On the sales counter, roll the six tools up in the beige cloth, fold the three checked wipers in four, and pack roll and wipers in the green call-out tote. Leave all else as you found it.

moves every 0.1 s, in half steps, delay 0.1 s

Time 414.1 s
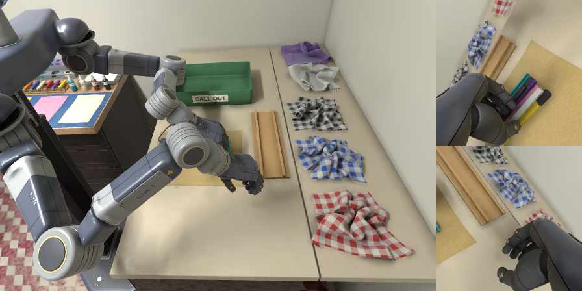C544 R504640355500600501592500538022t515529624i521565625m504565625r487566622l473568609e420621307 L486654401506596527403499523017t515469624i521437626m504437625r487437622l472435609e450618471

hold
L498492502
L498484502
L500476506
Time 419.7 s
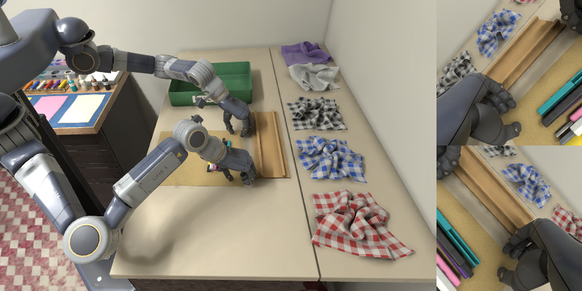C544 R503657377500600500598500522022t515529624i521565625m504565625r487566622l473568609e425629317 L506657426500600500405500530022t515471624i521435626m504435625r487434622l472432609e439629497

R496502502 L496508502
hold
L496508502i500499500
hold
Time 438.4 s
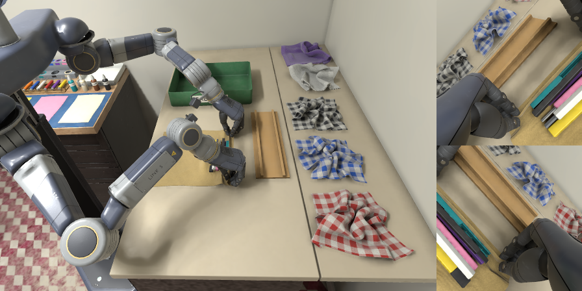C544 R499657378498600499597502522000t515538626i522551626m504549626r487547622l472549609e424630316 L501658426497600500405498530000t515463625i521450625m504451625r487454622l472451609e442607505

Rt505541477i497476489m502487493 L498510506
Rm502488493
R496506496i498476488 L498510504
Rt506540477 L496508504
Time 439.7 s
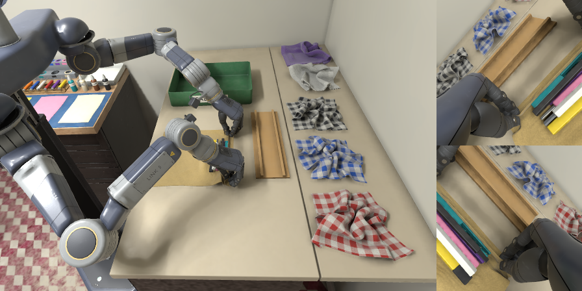C544 R498657378498600500597502522000t515540625i521551626m503548625r487546622l472549609e424630316 L500657426498600500405498530000t516462625i522449626m508451626r487454622l472452609e441607505

R496506496 L496508506
R496506496 L496508506
hold
R496506496
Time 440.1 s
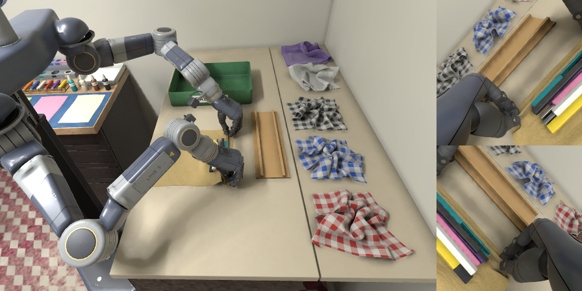C544 R497657378498600500597502522000t515540625i521551626m503548625r487546622l472549609e424631316 L500657426498600500405498530000t516462625i522449626m508451626r487454622l472452609e441607506

hold
L498510504
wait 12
R498504496 L496508506
R498502496 L496504506
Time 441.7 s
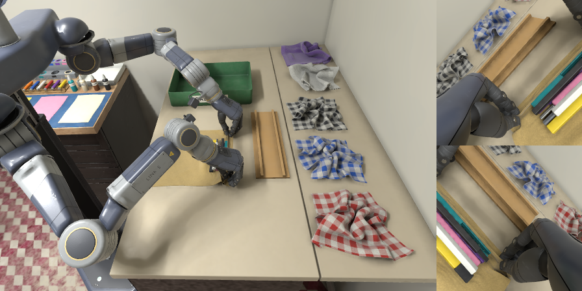C544 R497657378498600500597502522000t515540625i521551626m503548625r487546622l472549609e424631316 L500657426498600500405498530000t516462625i522449626m508451626r487454622l472452609e441607506

R496498496 L496500506
R496492496500502498500 L496496506502500498500
R496486496 L494490504
R494484496500500496500 L492484504500498496500
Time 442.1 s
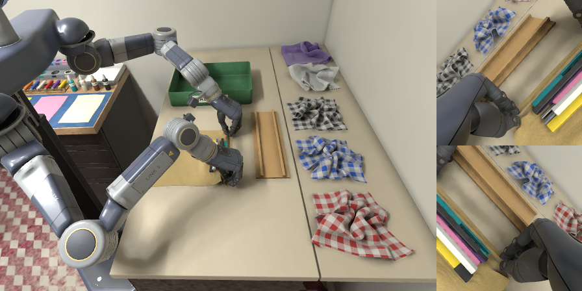C544 R497656378498600500598502521000t515540625i521551626m503548625r487546622l472549609e423630315 L499656426498600501405498531000t517462625i522449626m508451626r487454622l472452609e441606506

R492482496500500492500 L492482506498498494500
R490482498500502490500 L492482506498500492500
R490482498500502490500 L492484506498500490500
R490484496502500488500 L490484506496500488500
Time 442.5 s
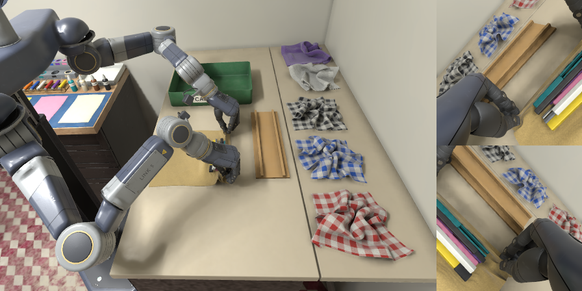C544 R495652378504600501598495521000t515540625i521551626m503548625r487546622l472549609e422631314 L498653427504600499405504530000t517462625i522449626m508451626r487454622l472452609e439606508

R490486496502500488500 L490486504496500488500
R490488498500500490500 L492488504498500490500
R492492498500500492500 L494492504498500492500e494496510
R496496496 L496496504
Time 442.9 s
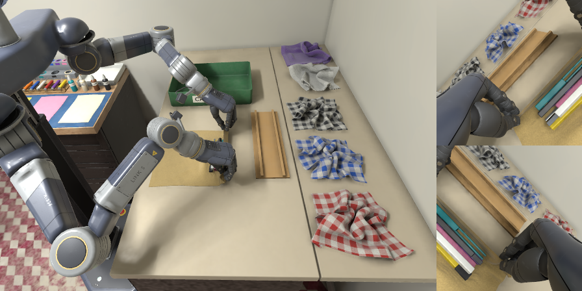C544 R494650378512599502597488521000t515540625i521551626m503548625r487546622l472549609e419633313 L496651426511599496405512530000t517462625i522449626m508451626r487454622l472452609e438606511

L498496504500498498500
L500498504
R498498498
hold
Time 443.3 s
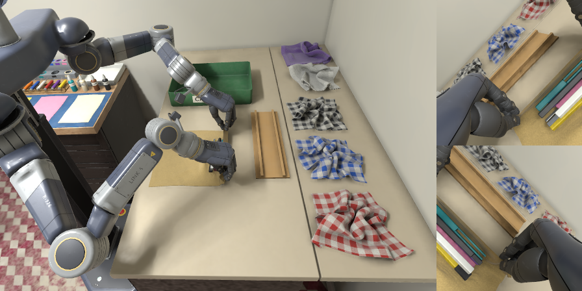C544 R494650378512599503597488521000t515540625i521551626m503548625r487546622l472549609e418633312 L496650427512599496405513530000t517462625i522449626m508451626r487454622l472452609e438606511

hold
hold
hold
hold
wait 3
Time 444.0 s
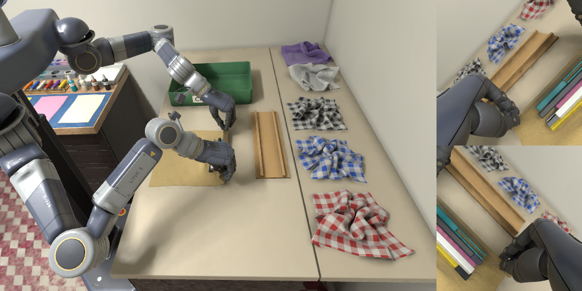C544 R494650378512599503597488521000t515540625i521551626m503548625r487546622l472549609e418633313 L496650427512599496405513530000t517462625i522449626m508451626r487454622l472452609e437606511

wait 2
Re500482488
Re503458476
Re505442470
Re505436470
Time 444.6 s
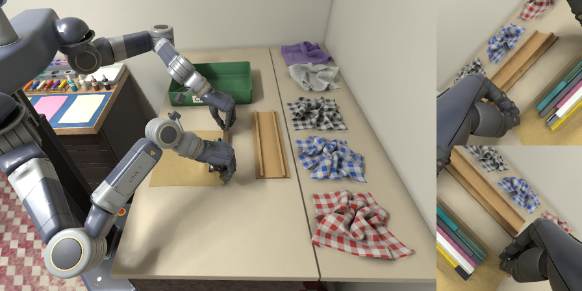C544 R494650378512599503597488521000t515540625i521551626m503548625r487546622l472549609e419629310 L496650427512599496405513530000t517462625i522449626m508451626r487454622l472452609e437606511

Re505432474
Re505430478
Re503444484
hold
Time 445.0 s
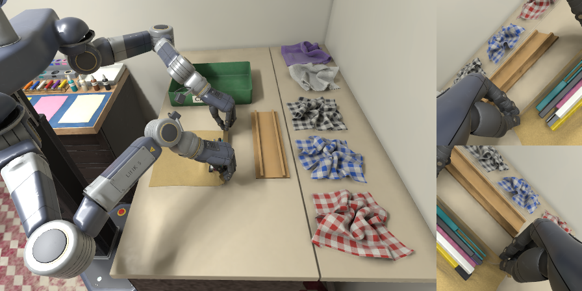C544 R494650378512599503597487521000t515540625i521551626m503548625r487546622l472549609e420614304 L496650427512599496405513530000t517462625i522449626m508451626r487454622l472452609e437606511

hold
hold
hold
R498498496500500498500 L498498504
R494496498500500496500 L494496504500500498500
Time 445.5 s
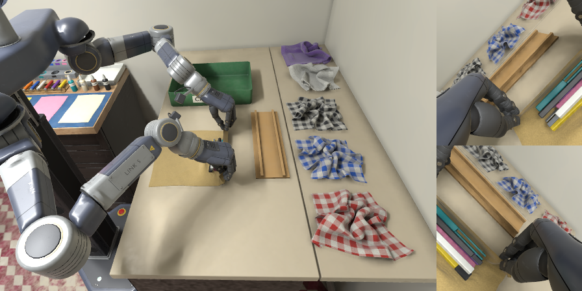C544 R494650378512599503597487521000t515540625i521551626m503548625r487546622l472549609e420611304 L496650427512599496405513530000t517462625i522449626m508451626r487454622l472452609e437606511

R490496498500500494500 L492496504500500496500
R488496498500500494500 L490496504498500494500
R486496497500502492500 L486494505498500492500
R482494499500500492500 L484494505498500492500
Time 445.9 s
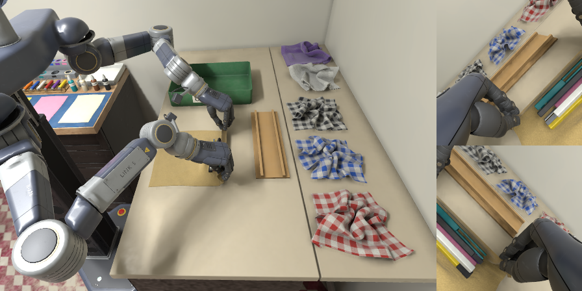C544 R492649377516599504596483521000t515540625i521551626m503548625r487546622l472549609e418612303 L495650426515599495406516530000t517462625i522449626m508451626r487454622l472452609e437607512

R482496499502500490500 L484496503498500492500
R482496499502500490500e482508489 L482496503498500490500
R480498499500500490500 L482496503498500490500
R480498497500500490500 L482498503496500490500
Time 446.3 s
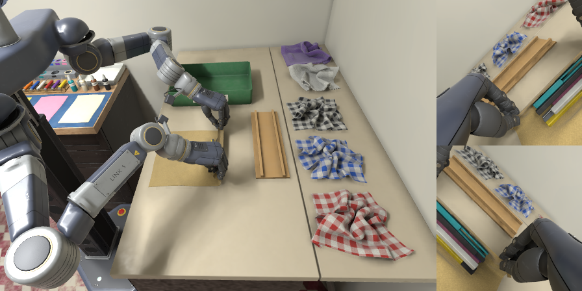C544 R489649378523597505595476521000t515540625i521551626m503548625r487546622l472549609e415615301 L491649427522597494407523530000t517462625i522449626m508451626r487454622l472452609e434609514

R480500499502500490500 L482500503496498490500
R482502499502500490500 L482500503496500490500
R482502499502500490500 L482502503498500490500e488512512
R482502499502500490500 L482504503498500490500e490510506
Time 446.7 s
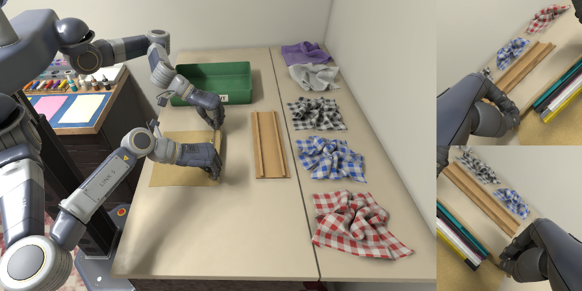C544 R485649378530595507593469521000t515540625i521551626m503548625r487546622l472549609e410619299 L488649427529595491409531529000t517462625i522449626m508451626r487454622l472452609e432612517

R484504499500500492500 L484502501496500492500
R486502499500500492500 L488502502496500494500
R490500500 L492500502
R492500500500500496500 L494500502500500498500
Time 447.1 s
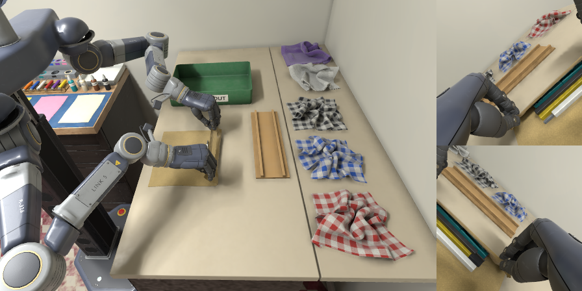C544 R482650378536593508591463520000t515540625i521551626m503548625r487546622l472549609e406623298 L485650427535593489411536528000t517462625i522449626m508451626r487454622l472452609e429615518

L496500502500500498500
hold
hold
hold
hold
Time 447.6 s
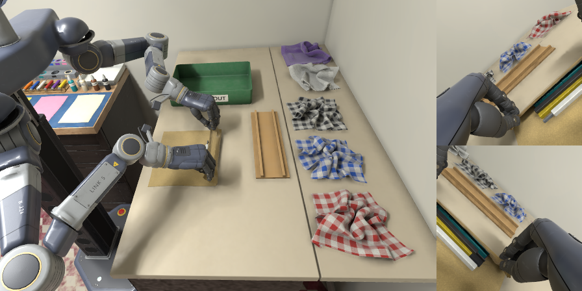C544 R482650378537592508590462520000t515540625i521551626m503548625r487546622l472549609e404624298 L485650427536593489411537528000t517462625i522449626m508451626r487454622l472452609e429616518

hold
R496500500 L494500500500500498500
R494500500 L492500500
R490502502502500498500 L490502500498500498500
R486504503502500496500 L488504500498500496500
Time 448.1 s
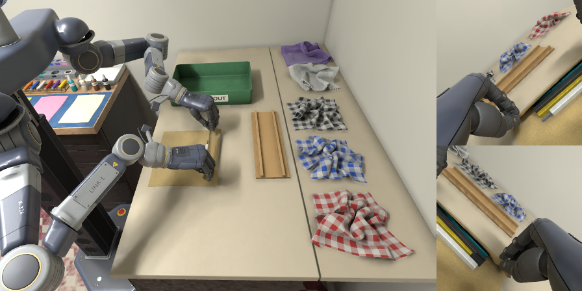C544 R481650378538592508590461520000t515540625i521551626m503548625r487546622l472549609e403625298 L484650427537592489412539528000t517462625i522449626m508451626r487454622l472452609e428617518

R484504503502500496500 L484506499498500494500
R484506503502500496500e486510499 L482506499498500494500
R484508503500500496500 L482508499498500496500
R484508501500500496500 L484510499498500496500
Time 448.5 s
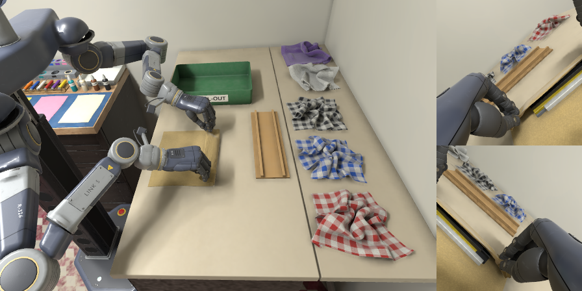C544 R478651379540591509589459519000t515540625i521551626m503548625r487546622l472549609e401628298 L481651427540591488413542527000t517462625i521449626m508451626r487454622l472452609e426620519

R486508501 L486510499
R488508504500500498500 L488508500
R490506502500500498500 L490504500500500498500
R494502500 L494502500
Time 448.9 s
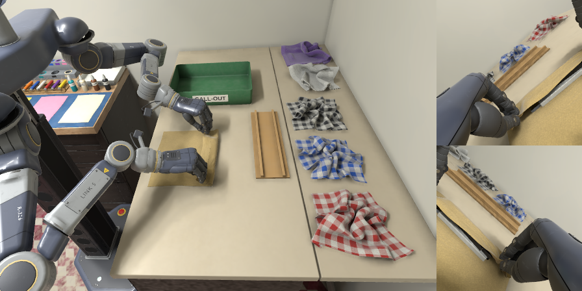C544 R476653379542590509588457519000t515540625i521551626m503548625r487546622l472549609e398631298 L479654427542590487414544527000t517462625i521449626m508451626r487454622l472452609e425623519

hold
R498500502
hold
hold
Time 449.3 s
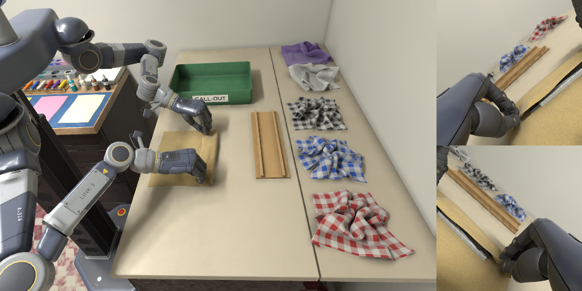C544 R476654379542590510588457519000t515540625i521551626m503548625r487546622l472549609e397631298 L479654426542590487414544527000t517462625i521449626m508451626r487454622l472452609e424624519

hold
hold
Rt505538479i497477489m502489494r500501500 Lt504461478i497523488r500499500l500499500
Rt503525488i499489495m501498497r500507500l499505501 Lt502474487i498513494m496503497r500493500l499495500
Rt501502497i500505499m501510499r499517502l499511501 Lt499496496i500494500m497493499r499483502l499486501
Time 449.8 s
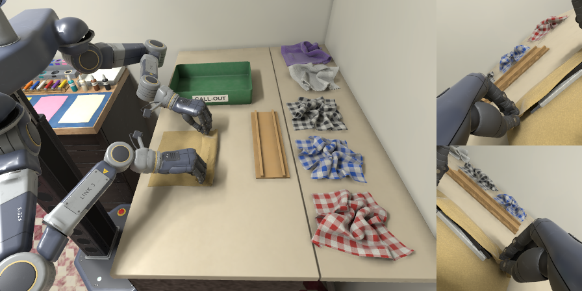C544 R476654379542590509588457519000t515540625i521551626m503548626r487547622l472549609e397631298 L479654426542590487414544527000t517462625i521449626m508451626r487453622l472451609e424624519

Rt499489500i499513500m500516500r499516500l500516500 Lt499509499i500491499m498487500r499483500l500483500
Rt499486500i499516500m500516500r501510500 Lt499512500i501487499m499486500r501489499
Rt500485501i499512499r501506499l501506499 Lt499514501i500487499m499488500r501494498
Rt500494500i500505499m500504500l501504499 Lt500506501i500492501m499495500l500497500
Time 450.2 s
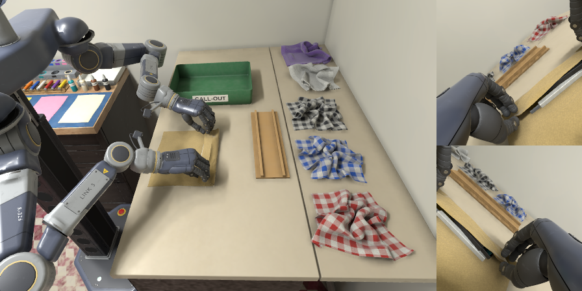C544 R476654379542590509588457519013t515534624i521562626m504562625r487563622l472563610e397631298 L479654426542590487414544527011t515467624i521442625m505440625r486437622l472436609e424624519

Ri500499500 Lt500501500i500498500r500498500l500498500
Rt500501500m500499500
Lt500499500i500501500
hold
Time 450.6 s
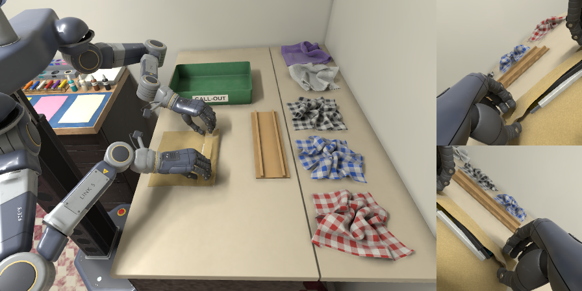C544 R476654379542590509588457519023t515528624i521565626m504565625r487566622l473567609e397631298 L479654426542590487414544527023t515472624i521435625m504434625r487434621l472432609e424624519

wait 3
R496496500t500495500i500505500m500505500r500505500l500506500 L496496502500500502500t500505500i500495500m500495500r500495500l500495500
R494492500500500504500m500506500 L492492502502502504500
R490486500498500508500i500505500 L490486502502500508500e512476500
R484482501498500510500 L486482501504500512500m500498500
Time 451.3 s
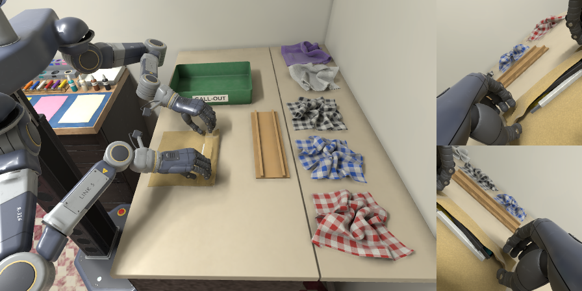C544 R475653379540591509589459519031t515524624i521569626m504570625r487570622l473572609e399629298 L478653427540591487413542528031t515476624i521430625m504430625r487430621l472428609e425621519

R476484501497500514500 L478484503505500514500
R468486503495500516500 L468486503505500516500
R462490505495500518500e524468495 L460490502505500516500
R456496502495500518500e516472495 L456494504505500518500
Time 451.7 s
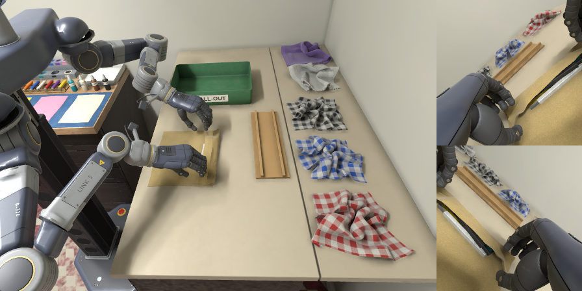C544 R470650379532595507592467520033t515523624i521571626m504571625r487571622l473573609e402625297 L473650427531595490410532528033t515477624i521429625m504429625r487429621l472427609e428617519

R454498502495500518500e514480499 L454498506505500518500
R452500504497500518500e514482501 L452502504505500518500
R450502504497500518500 L450502504505500516500e510488492
R452502502495500518500 L452502504507500516500e512488494
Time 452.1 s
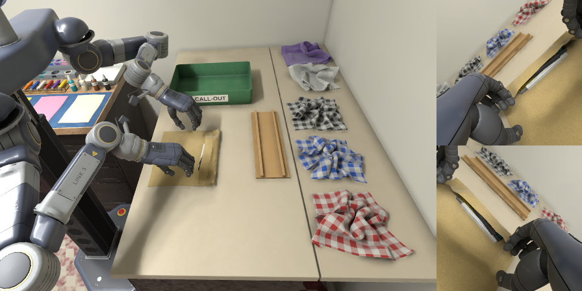C544 R460650380518598504596481521033t515523624i521571626m504571625r487571622l473573609e405619296 L462650428517598494406518530033t515477624i521429625m504429625r487429621l472427609e430614518

R454502504495500518500 L452502504507500518500e514490489
R456504504495500518500 L454504504505500518500e510494490
R462506503497500514500 L462506505503500514500
R470508503498500512500 L470508503504500510500
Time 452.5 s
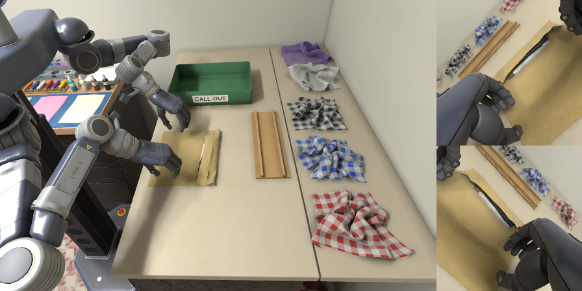C544 R448651380504600501598496521033t515523624i521571626m504571625r487571622l473573609e408617297 L451651429503600499405503530033t515477624i521429625m504429625r487429621l472427609e432612516

R480510503498500508500 L478510501504500506500
R488510502 L488510502502500504500
R494508502500498502500 L494508500
R496506500 L496506500
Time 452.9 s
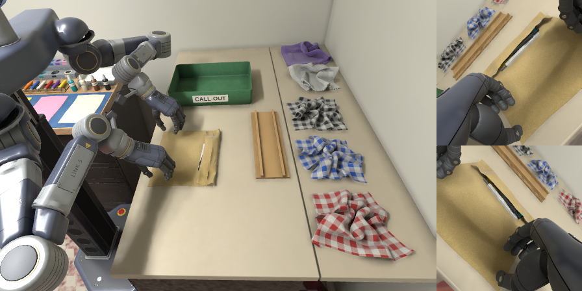C544 R444653380499600500598501521033t515523624i521571626m504571625r487571622l473573609e409617298 L447653430499600500405499530033t515477624i521429625m504429625r487429621l472427609e433613515

L498502500
hold
hold
R498500502 L498502500
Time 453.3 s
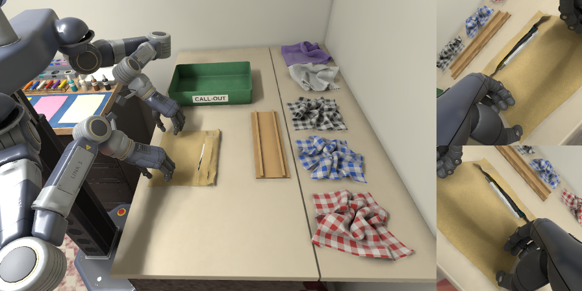C544 R444654380499600500598501522033t515523624i521571626m504571625r487571622l473573609e408618298 L447654430498600500405498530033t515477624i521429625m504429625r487429621l472427609e433614515

R498504502 L498504500
R498508500 L496506500
R496510500500502500500 L494510500
R496510502 L494512500
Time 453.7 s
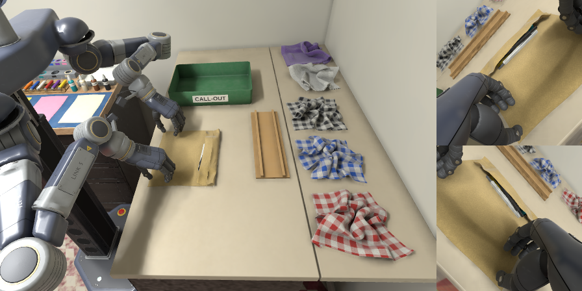C544 R444655380498600500598502522033t515523624i521571626m504571625r487571622l473573609e408618298 L446655430498600500405498530033t515477624i521429625m504429625r487429621l472427609e432614515

R496510502 L496510502
R496506500 L496508502
R496504500
L498502500
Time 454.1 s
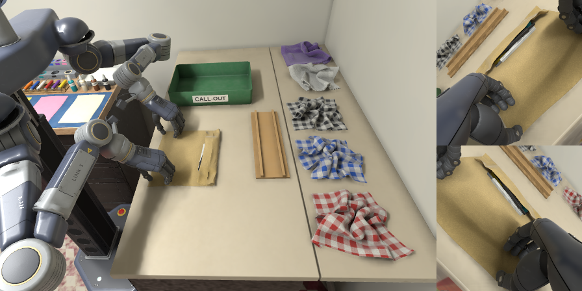C544 R443657380498600500598502521033t515523624i521571626m504571625r487571622l473573609e407620298 L446657430498600500405498530033t515477624i521429625m504429625r487429621l472427609e432616515

hold
hold
hold
hold
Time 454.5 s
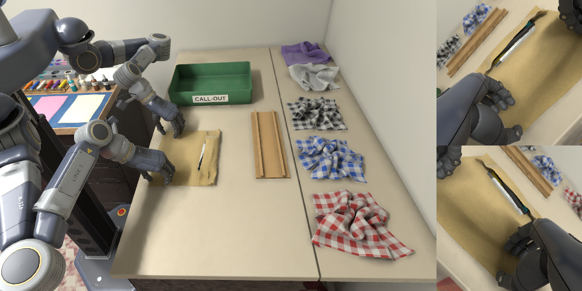C544 R443657380498600500598502521033t515523624i521571626m504571625r487571622l473573609e407620298 L446658430498600500405498530033t515477624i521430625m504429625r487429621l472427609e432616515

R498500502
R498502502 L498502500
Ri500500499 L498504500i500499500
R498504500
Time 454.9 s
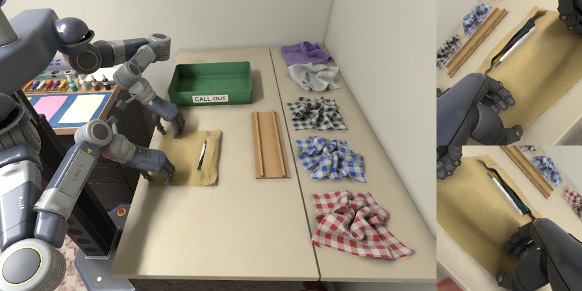C544 R443657381499600500598501521033t515523624i521571626m504571625r487571622l473573609e407620298 L446658430499600500405499530032t515477624i521430625m504429625r487429621l472427609e432616515

R498502500500500502500 L498504502
R498502500 L498506502
Ri500502500l500499500
Rt500504499i500500501r500496500l500496500
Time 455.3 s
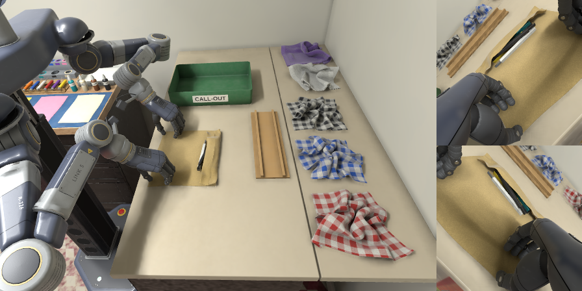C544 R443658381498600500598502521033t515523624i521571625m504571625r487571622l473573609e407620298 L446658430499600500405499530032t515477624i521430625m504429625r487429621l472427609e431616515

Rt501509498i500497500m500498500
Rt501514497i500494499m500497499
Rt501510498i500495499l500498500 Li499499501
Rt499497502i500499501m500498501r500495500l500496500 L498504500502500502500t500496501i500502501m500503501r500504500l500504500
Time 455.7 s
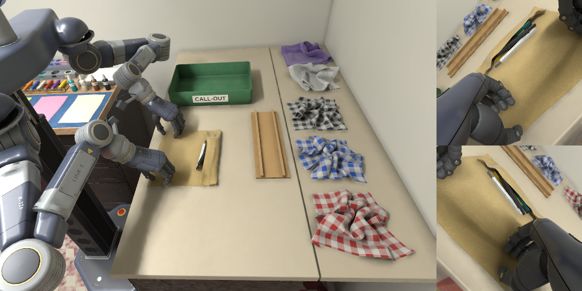C544 R443658381498600500598502521018t516535622i521567624m504568624r487567622l472569609e407620298 L446658430499600500405499530032t515477624i521430625m504429625r487429621l472427609e431616516

Rt499496503i500499502m500498502r500494500l500495500 Lt500495500i500504500m500504500r500505500l500505500
Ri500499501m500497501r500494500 L498506502t500495500i500505500m500505500l500505500
Rt500502500i500496500m500496500r500494500l500496500 L496506502t500494500i500506500m500505500r500505500l500505500
R498504500498500502500t500505500i500495500m500495500r500494500l500496500 L496506502502500504500t500495500m500505500r500505500l500505500
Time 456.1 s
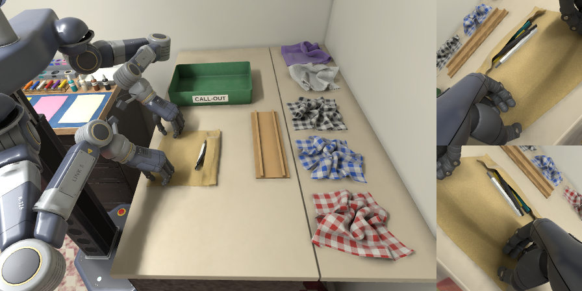C544 R443658381498600500598502521020t515530625i521566625m504566625r487561622l472565609e407620298 L446658430499600500405499530025t515473625i521433625m504433625r487434621l472432609e432616515

Rm500495500r500494500l500496500 Lt500495500i500505500m500505500r500505500l501506500
Rt500504500i500495500m500495500r500494499l500496500 L496506502t500495500i500506500m500505500r500505500l501506500
R496506500500500504500t500504500i500495500m500495500r500494499l500496500 L496504502t500495500i500506500m500505500r500505500l500506500
Rt500504500i500494500m500495500r500494500l500496500 Lt500495500i500506500m500505500r500505500l500505500
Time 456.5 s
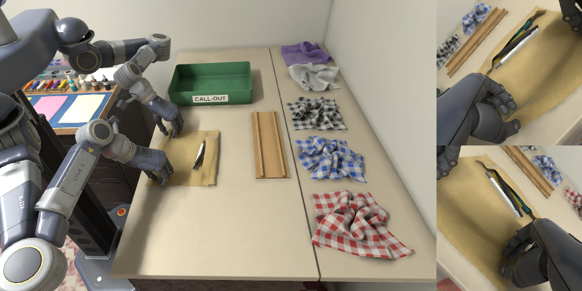C544 R444658381498600500598502521010t515535624i521561625m504560625r487554622l472560609e408620298 L446657429498600500405498530013t515467625i521439626m504439625r487440621l473439609e432616515

Rt500504500i500495500m500495500r500495500l500496500 L498506502502500502500t500494500i500506500m500505500r500505500l500505500
R496504498t500504500i500494500m500495500r500496500l500496500 L498506502502500504500t500494500i500507500m500505500r500505500l500506500
R496504498498500504500t500505500i500494500m500495500l500496500 Lt500494500i500507500m500505500r500505500l500506500
Rt500505500i500494499m500495500l501495500 Lt500493500i500508499m500506500r500505500l500506500
